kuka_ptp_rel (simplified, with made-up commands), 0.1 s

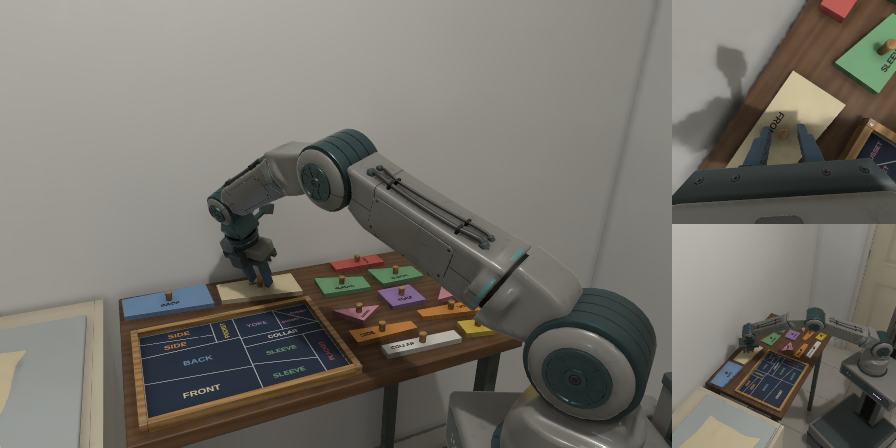R joints 37 63 -13 57 -12 55 82, 511 -541 31, -18 -33 -93, -88 48 0, 36. Torso joints 506. Base. Camera 340 449 554, 0 -93 -36, -100 -1 2

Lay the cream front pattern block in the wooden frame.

PTP_REL {A1 0.01, A2 0.05, A3 0.00, A4 -0.04, A5 0.00, A6 0.01, A7 0.00}
GRIP(0.0)
